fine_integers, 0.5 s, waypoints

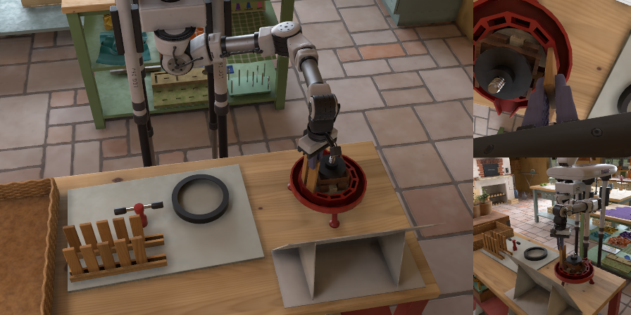R 675 357 224, 1 1 -100, 50 -87 0, 9. Base. Camera 1698 -50 1439, -66 11 -74, 16 99 0
67479,35693,22444,-30283,-8126,-112,915,0,0,0

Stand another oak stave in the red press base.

67479,35693,21244,-30375,-8161,-208,14,-37,-31,-1
